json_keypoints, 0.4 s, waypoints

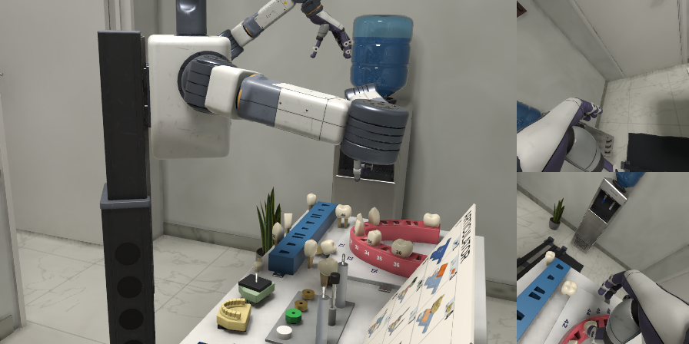R 468 -69 183, -1 0 -100, 62 79 -1, 52, tips 15 13 124, 24 81 125, 6 81 125, -10 40 66, -21 39 60. L 525 361 455, 0 0 -100, -100 0 0, 96, tips 15 12 123, 21 -106 124, 4 -106 125, -13 -107 122, -28 -104 102. Base. Camera -59 -1246 534, 21 94 -27, 98 -21 2
{"right": {"points": [469.3, -68.4, 303.1, 446.2, -97.4, 183.3, 490.8, -40.4, 182.8], "thumb": [15.1, 13.2, 124.4], "index": [23.7, 80.5, 125.5], "middle": [6.0, 80.5, 125.0], "ring": [-9.7, 40.0, 66.2], "little": [-21.4, 39.1, 59.7]}, "left": {"points": [525.4, 360.8, 575.1, 467.3, 360.8, 455.1, 583.3, 360.8, 455.1], "thumb": [15.1, 12.0, 123.1], "index": [21.1, -105.6, 124.2], "middle": [4.0, -106.2, 125.3], "ring": [-12.6, -106.9, 121.5], "little": [-28.1, -104.4, 102.2]}, "base": [0.0, 0.0, 0.000]}

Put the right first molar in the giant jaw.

{"right": {"points": [463.5, 19.3, 203.2, 448.3, -14.2, 83.3, 478.2, 52.4, 83.1], "thumb": [15.3, 12.6, 124.3], "index": [23.6, 80.9, 125.5], "middle": [6.0, 80.6, 124.9], "ring": [-9.7, 40.1, 66.7], "little": [-20.4, 39.1, 59.8]}, "left": {"points": [525.4, 361.1, 574.6, 467.3, 361.2, 454.6, 583.3, 361.2, 454.5]}, "base": [0.1, 0.0, 0.000]}
